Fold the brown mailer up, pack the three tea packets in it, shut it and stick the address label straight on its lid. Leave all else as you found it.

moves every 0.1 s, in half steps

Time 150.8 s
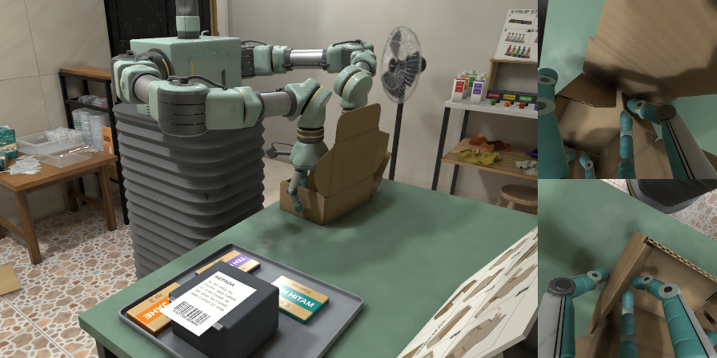C523 R525605473503600501569497572030t500461647i512508647m487509647e461543438 L557603505510599492592494539062t500508646i587449636m494495637e565534578

R496498494502500500500i495496499m505496499
Ri495495499m505496499
Ri494495499m505496499
Ri494495499m505495499
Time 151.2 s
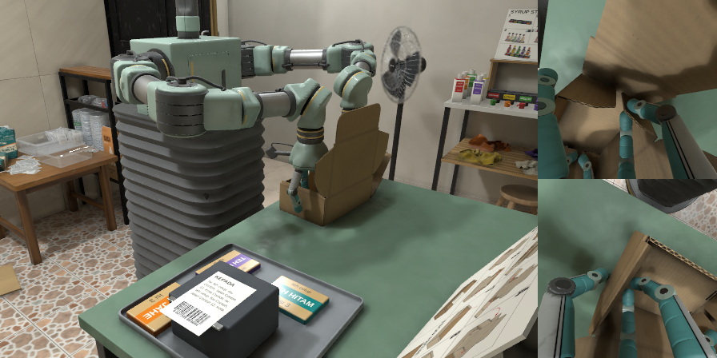C523 R525605472503600502569496572025t500461647i509507648m490507648e461543437 L557603505509599492592494539062t500508646i587449636m494495637e565534578

Rm505495499
Ri495495498m506495499
R496502500t500509498i489492493m510493494
R496504500t500523493i474483479m525484480
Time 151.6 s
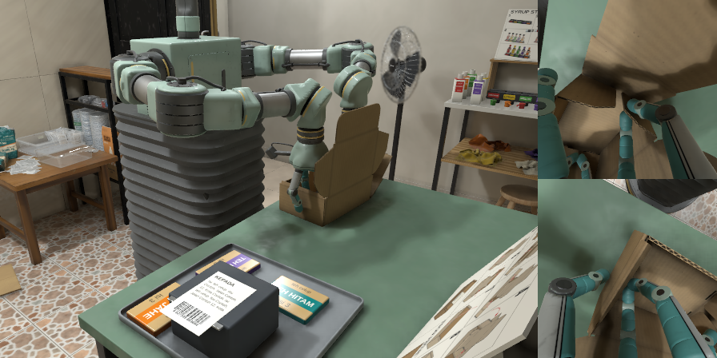C523 R525605472503600502569496572020t500463647i506505648m493506648e461543437 L557603505509599492592494539062t500508646i587449636m495495637e565534578

Rt500534485i463477462m536478463
R498502500t500532484i461477458m537478460
Rm537481461
Rt500524488i461481459m538482461
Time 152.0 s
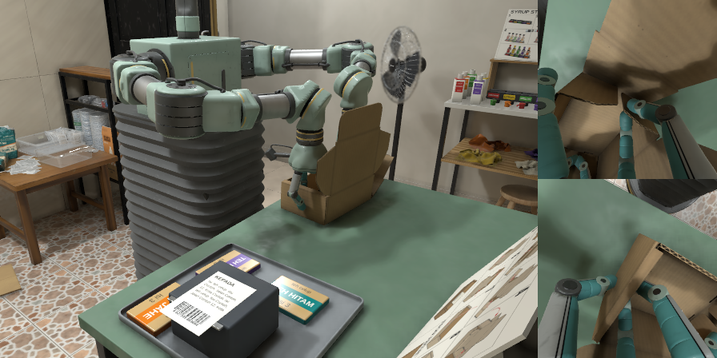C523 R524606472503600502569496572006t500476642i504498645m495498645e460543437 L557603505510599492592494539062t500508646i588450636m495495637e565535578

Rm538483462
Li497501502
Li495502504
Lt500507500i506497495m493496503
Lt500512498i512493489m489494502
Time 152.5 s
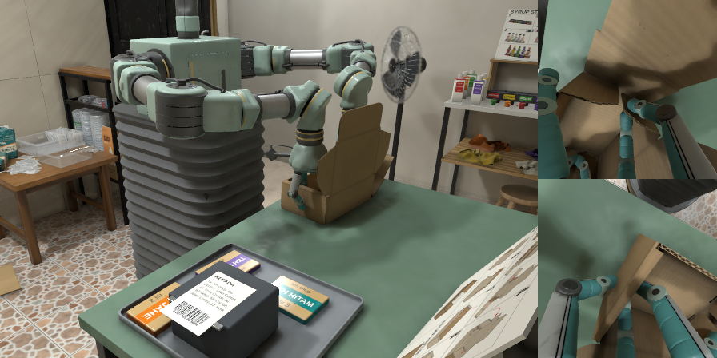C523 R524606472503600502569496572006t500477642i504497646m495498645e461543437 L557603505509599492592494539063t500510646i588450636m494495637e565535578

Lt500513498i513492487m490494500
Lt500514498i506496493m486492504
Lt500510501i501499498m489494506
Lt500504502i499501501m495498505
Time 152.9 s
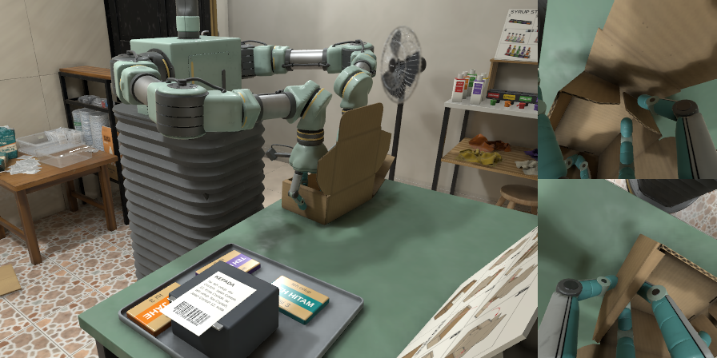C523 R524606472503600502569496572006t500477642i504497646m495498645e461543437 L557603505509599492592494539094t500527644i598443626m479486641e565535578

Lm499500504
Rt500522489 Lm500501503
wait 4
L498496502
hold
L498496504
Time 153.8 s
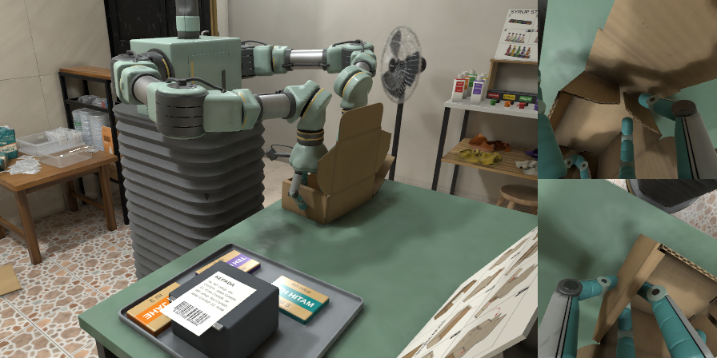C523 R524606472503600502569496572005t500477642i504497646m495498645e461543437 L557603505509599492592494539095t500527646i598444627m477486646e565535579

hold
hold
hold
L496484504
L494466506
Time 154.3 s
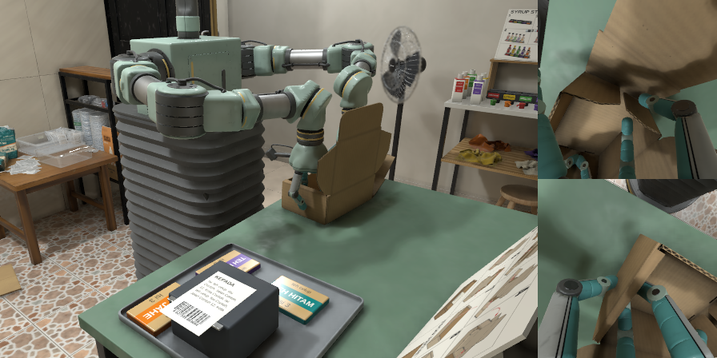C523 R524606472503600502569496572005t500477642i504497646m495498645e461543437 L557603505509599492592494539095t500527646i598444627m477486646e565534579

L492440505
L490416507
L473402510
L459400513
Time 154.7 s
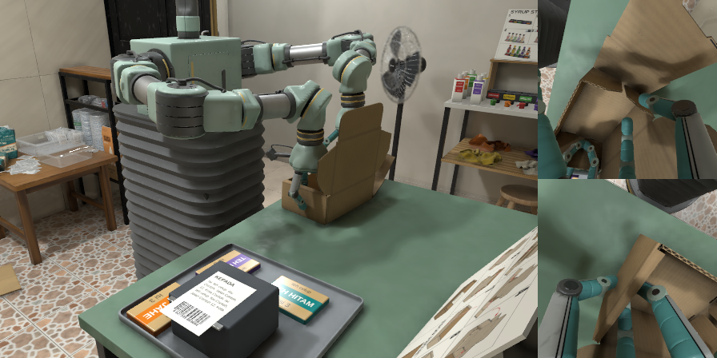C523 R524606472503600502569496572005t500478642i504497646m495498645e461543437 L556594506510599492592494539095t500527646i598444627m477486646e564527580

L461426512
L473456508
hold
hold
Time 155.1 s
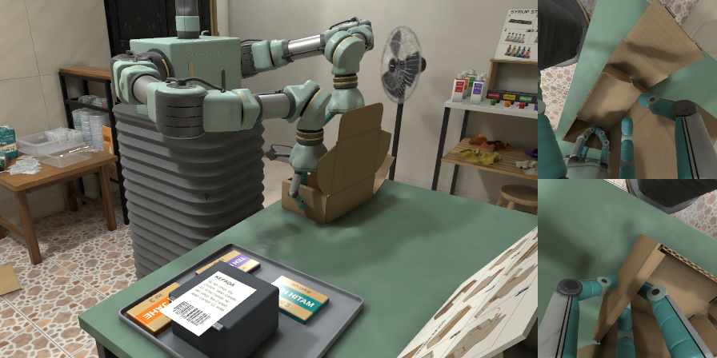C523 R524606472503600502569496572005t500478642i504497646m495498645e461543437 L551583508510599492592494539095t500527646i598444627m477486646e563519581

hold
hold
Lt500492500i496502503m508505500
Lt500485501i485508513m509505502
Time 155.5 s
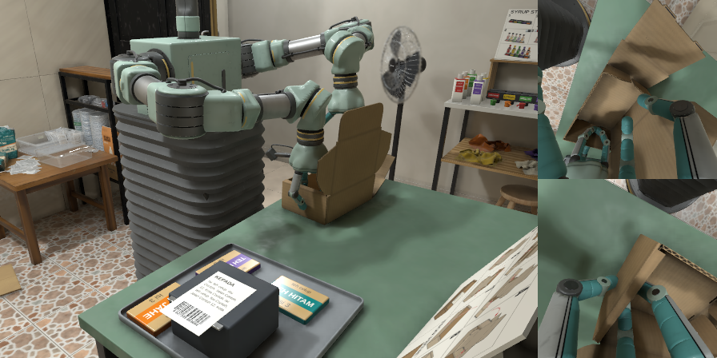C523 R524606472503600502569496572005t500478642i504497646m495498645e461543437 L551583508509599492592494539087t500522646i595445629m480489647e563519581

Rt500523489m539483461 Lt500487500i481511515m510506501
Li480511514m508505500
Li479512511
Lt500499500i478512509
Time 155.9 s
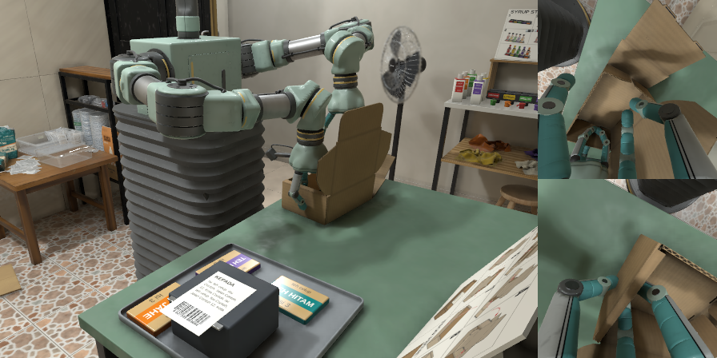C523 R524606472503600502569496572005t500478643i504498646m495498646e461543437 L551583508509599492592494539054t500512646i570459646m489494647e563519581

Li478513507
Li478513504
Li478513502
Li478513500
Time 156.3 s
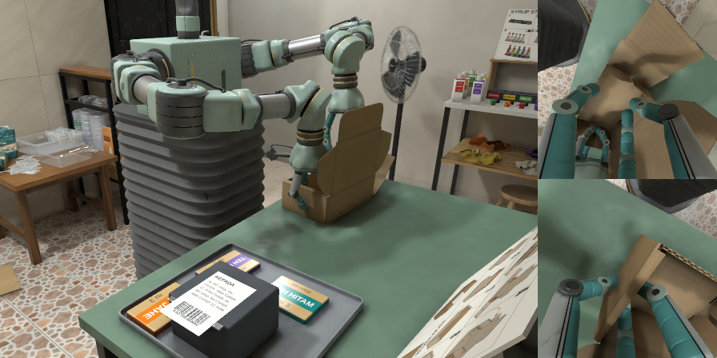C523 R524606472503600502569496572005t500478643i504498646m495498646e461543437 L551583508509599492592494539033t500512647i543475652m490494647e563519581

Li478513498
Li480511497
Li482510496
Li484509496
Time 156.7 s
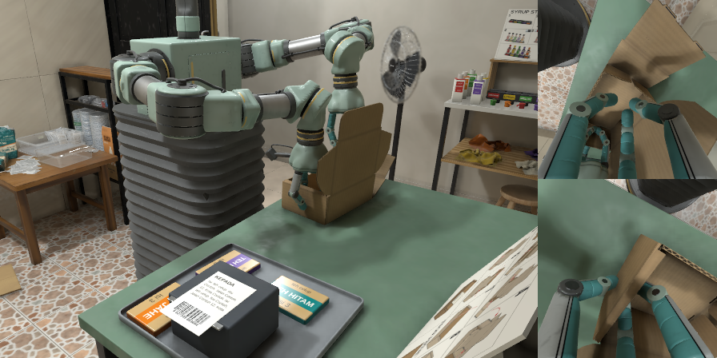C523 R524606472503600502569496572005t500478643i504498646m495498646e461543437 L551583508509599492592494539014t500512647i519489649m490494647e563519581

L494498500500504498500i485509496
L473498490499522486500i488507496
L449500479498542472500i492505497
L430502470496558460500
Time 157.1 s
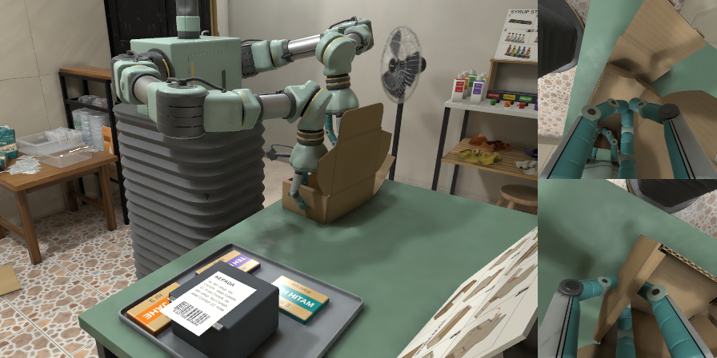C523 R525606472503600502569496572005t500478643i504498646m495498646e461543437 L548583506514599490595489530004t500512647i506497645m490494647e562519578

L420502465497566454500
L418502463495570452500
Rt500522488 L416502463495570452500
L418504465495572452500
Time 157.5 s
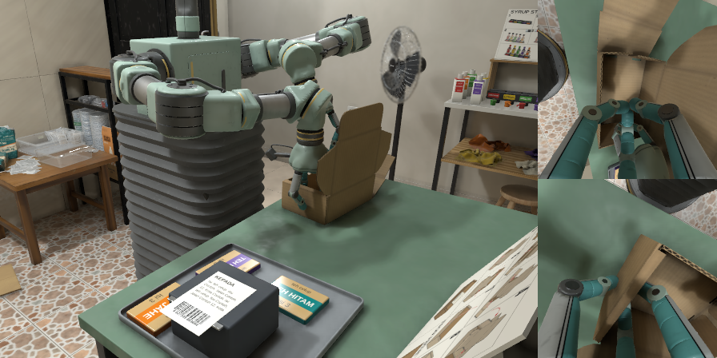C523 R524606472503600502569496572005t500478643i504498646m495498646e461543437 L535583500535591478592462492003t500512647i504497644m490494647e558517568

L418504465495572452500e469512426
L418504467495572452500e466518428
L418504467495570454500e466524430
L418506467495570454500
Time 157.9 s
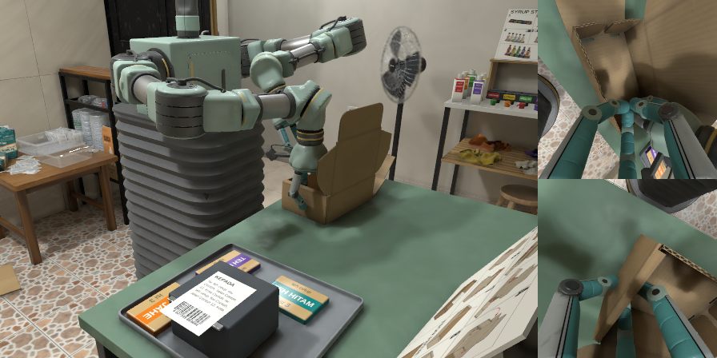C523 R524606472503600502569496572005t500478642i504498646m495498646e461543437 L523584493545579460570440461003t500512647i504497644m490494647e552518556

L424506469497566456500
L443502476496550466500
L467500488
hold
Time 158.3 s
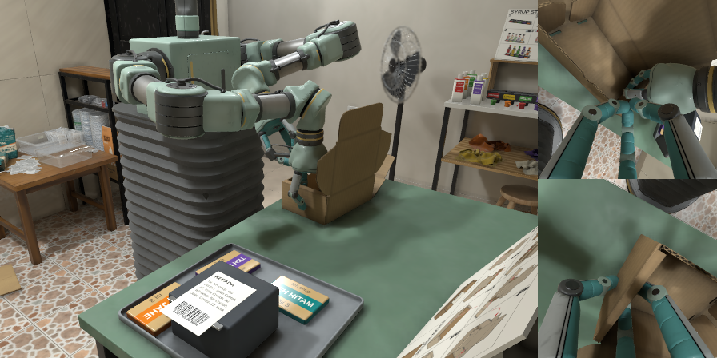C523 R524606472503600502569496572005t500478642i504497646m495498646e461543437 L515585489547570447546429447003t500512647i504497644m490494647e547520548

hold
hold
hold
L493508486500502500500t500495500i500500502m505503499
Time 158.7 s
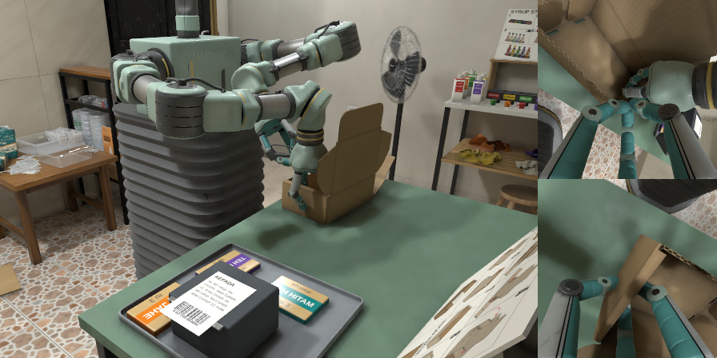C523 R524606472503600502569496572005t500479642i504497646m495498646e461543437 L514585489547570446546429447003t500512647i504497644m490494647e547520547

R498500502t500523488i460481458m539483460 L488520467
L485528455500504500500t500495500i499501502m505503500
R498502502 L487528453t500496498i497502498m505502497
R500502502 L490524459t500494497i495503497m507503496
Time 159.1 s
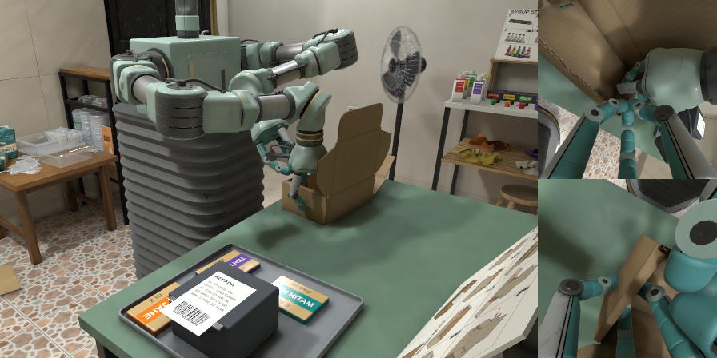C523 R524607472503600502569496572005t500479642i504497646m495498646e461544437 L513589482546570446545429446000t500509647i505497647m493496647e545525544

R500502504i460482457 L494520468i495503497
R500504504 L497520480m506503497
R500510504 L499522490t500495498
R500514504 L500526498
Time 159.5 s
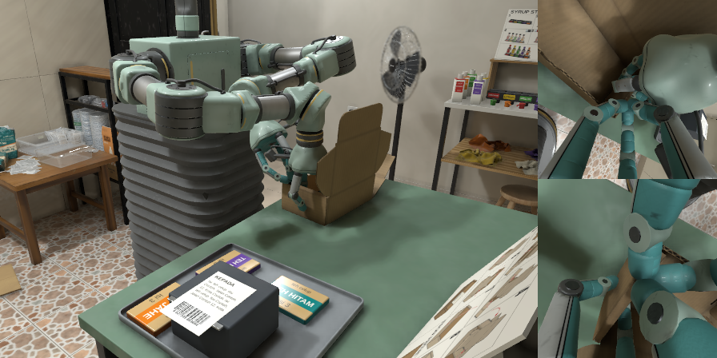C523 R524607472503600502569496572005t500479642i503497646m495497646e461544437 L512592479546570445544429446000t500508647i505498646m493497647e544530542

R500516504 L500528502
R500518504 L500534506t500494497e506542502
R500518502502500502500 L500538506502500502500t500494497i496499499
L500544506
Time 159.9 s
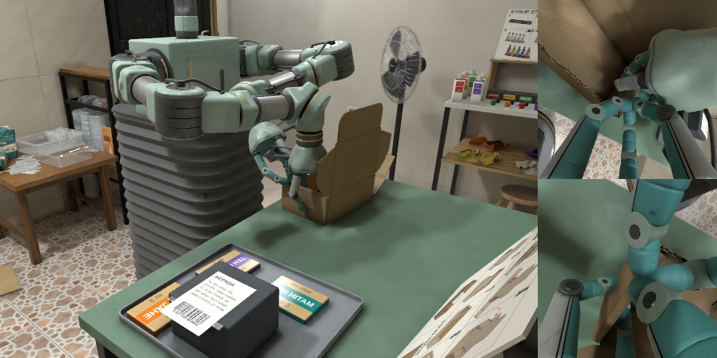C523 R524607472503600502569496572005t500479642i503497646m494497646e461545438 L511595479546569444544427447002t500513649i506505643m493501645e544533541

L500548506t500492496
Li496492501
L502542504t500491496
Li496488503
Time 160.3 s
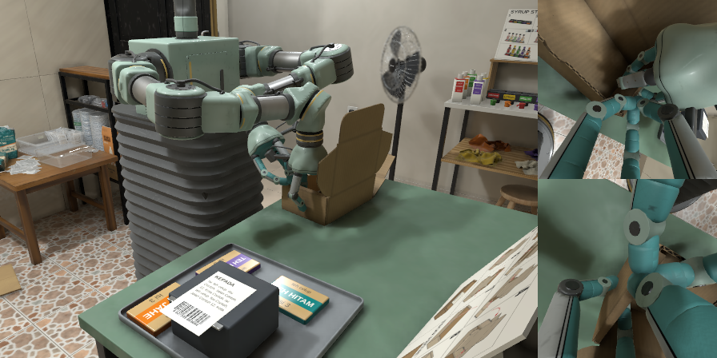C523 R524607472503600502569497572005t500479642i503497646m494497646e461545438 L511596480547568443543426448009t500516650i507510641m494507643e544535541

Li496487503
Lt500476488i482495493m518500491
Lt500464477i469502479m530507476
Lt500467480i471501483m528505480
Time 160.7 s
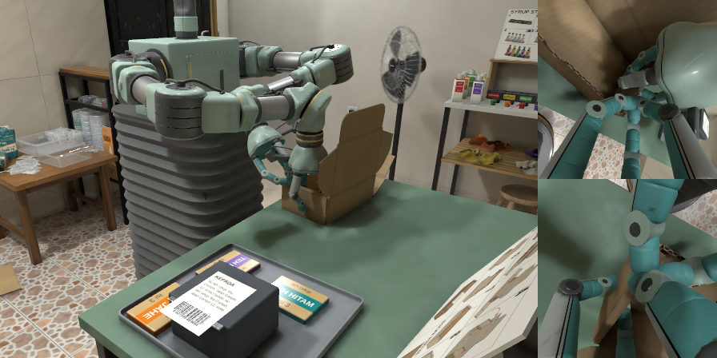C523 R524607472503600502569497572005t500479642i503497646m494497646e461545438 L511597480547568443543426448010t500516649i507511640m495508642e544535541

Rt500521489i462483461m538484463 Lt500469482i474499487m525503484
R500512504t500515493i467486470m533487472 Li473500486m526504483
R500508504t500510496i472489478m527490480 Lt500468481i472501485m526504482
R500502504t500507498i475491482m524492484 Lt500467481i471501484m527505481
